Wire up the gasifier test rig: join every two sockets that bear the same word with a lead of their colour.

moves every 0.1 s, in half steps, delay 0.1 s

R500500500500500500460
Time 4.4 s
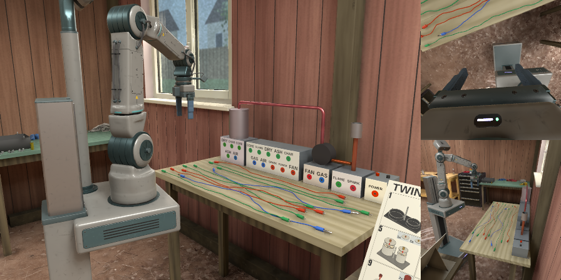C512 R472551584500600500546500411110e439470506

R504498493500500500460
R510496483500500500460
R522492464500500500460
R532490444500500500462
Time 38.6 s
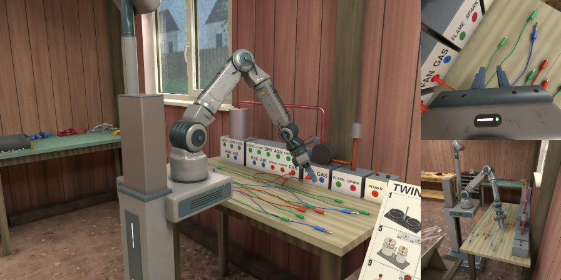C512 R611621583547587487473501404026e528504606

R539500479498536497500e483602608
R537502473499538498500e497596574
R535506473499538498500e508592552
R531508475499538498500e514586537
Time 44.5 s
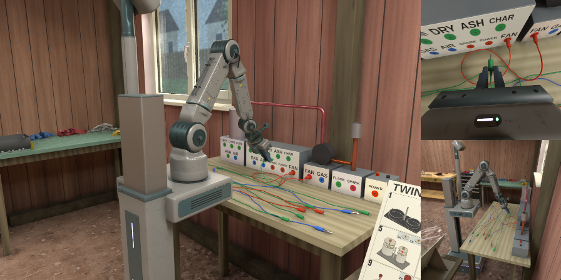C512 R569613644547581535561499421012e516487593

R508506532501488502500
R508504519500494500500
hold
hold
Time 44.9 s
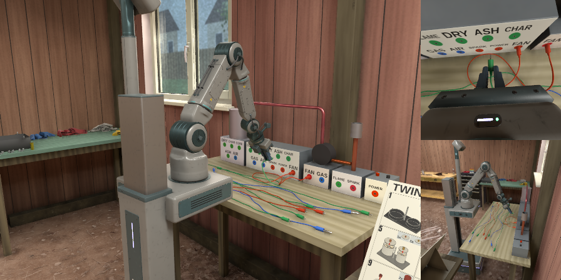C512 R570614649544581538565500424012e518489594

hold
R500500500
hold
hold
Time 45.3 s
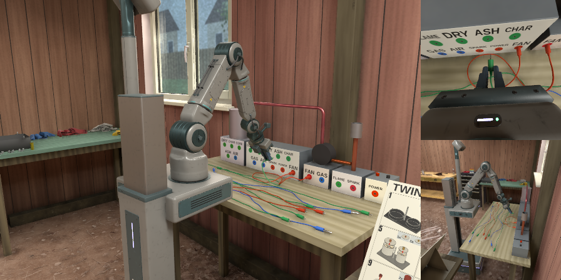C512 R570614649544581538565500424012e518489594

hold
hold
R508500507
R514500514
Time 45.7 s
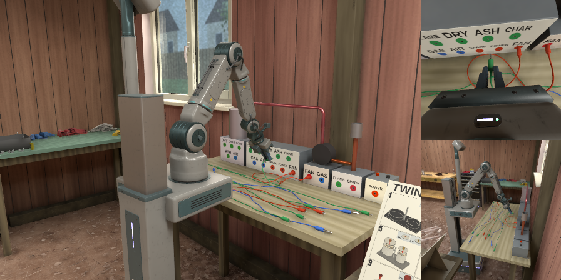C512 R571614649544581538565500424012e518489594

R523502523
R530500528
R527500525
R522500518
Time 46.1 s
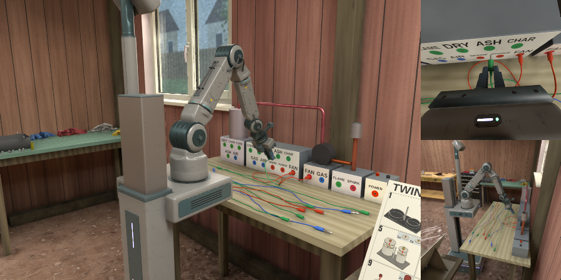C512 R576614654544581538565500424012e520492598

R517498515
R514498512
R512500509
R509500508
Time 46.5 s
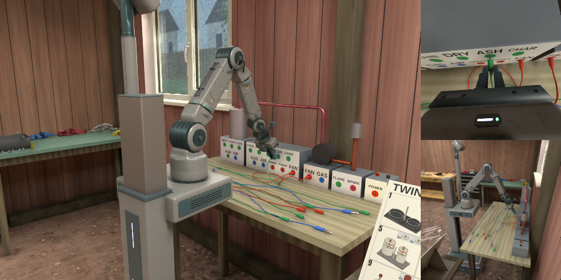C512 R578614656544582537565500424012e520493599

R509500508
hold
hold
hold
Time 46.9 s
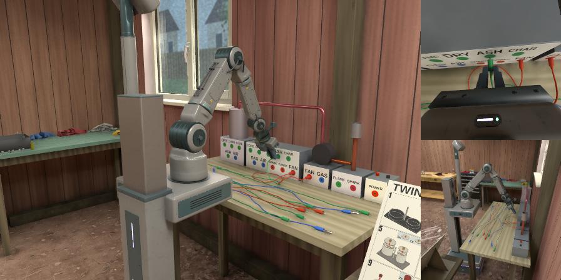C512 R578614656543582537565500424012e520493599

hold
R502500503
R495500497
R484500487
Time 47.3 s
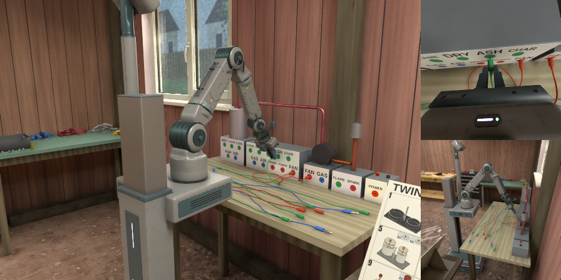C512 R578614656544581538565500424012e520493599

R471500477
R466500470e501486476
R469500474
R478502479
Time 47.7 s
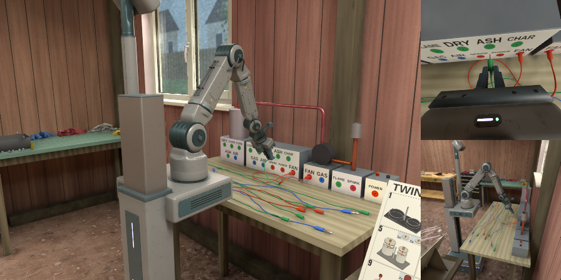C512 R572614651544581538565500424012e520490595

R483500485
R489500493
hold
R500500500
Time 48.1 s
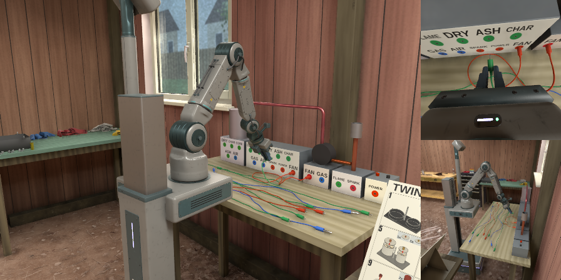C512 R570614649544581538565500424012e519489594

hold
hold
hold
hold
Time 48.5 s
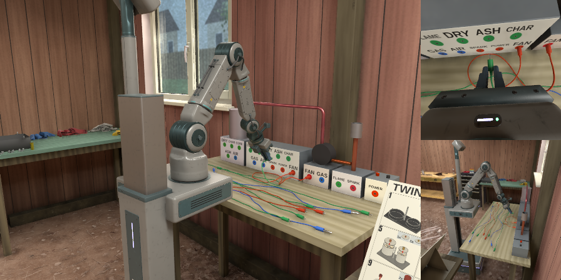C512 R570614649544581538565500424012e519489594

R508500507498500501500
R516500513498500504500
R523500520497500505500
R530498522495498504500
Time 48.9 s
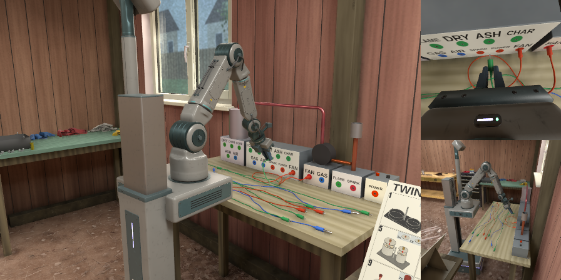C512 R573614652542583537565500424012e519490596

R529498523497498502500
R522500518
R517500515
R513498513
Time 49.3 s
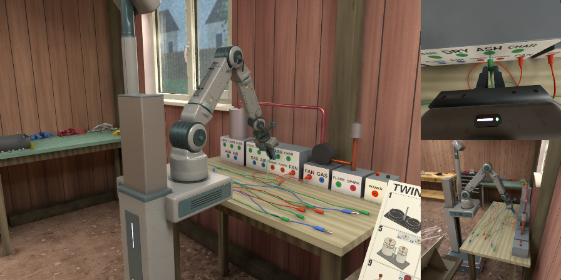C512 R578614656541584536566500425012e519492599

R509500508
R509498508
hold
R508500507
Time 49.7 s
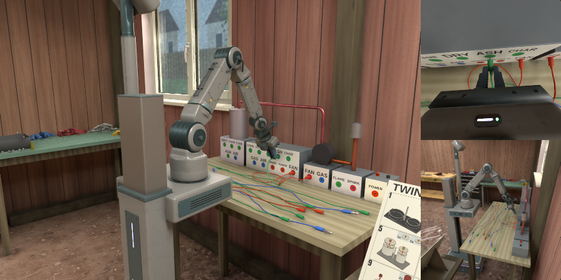C512 R578614656540585535566500425012e518493600

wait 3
R510500510
R516500513
R522500518503500495500
R527500525
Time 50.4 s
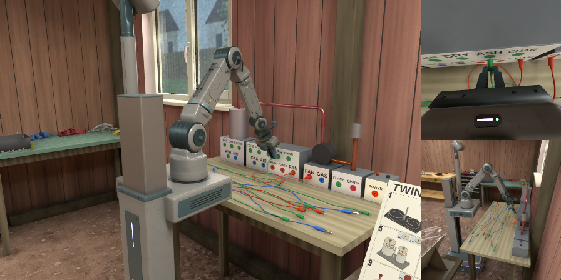C512 R578614656540585535566500425012e518493601

R532500528507500492505
R534498530508500491500
R527500525
R527498525
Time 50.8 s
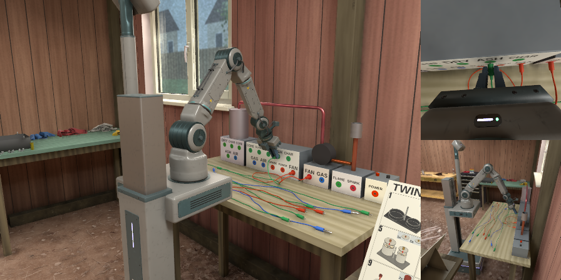C512 R582613659542583537566500425013e520495602

hold
R519500518505500493500
hold
hold
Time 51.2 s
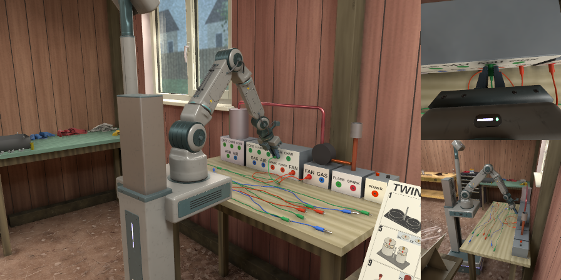C512 R582613660542583536566500425012e520495602

hold
R514500512503500498490
R509500508502500499500
R505502503500500500500
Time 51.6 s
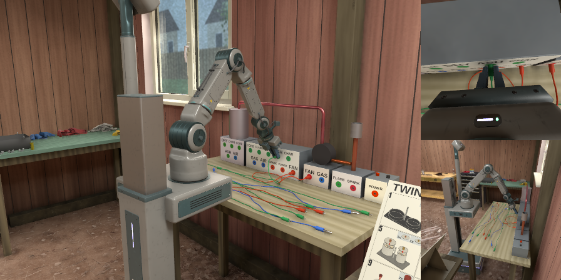C512 R582613660541584536566500425012e520495602

R501502502498500501510
R500502500498500501507
hold
R495500494
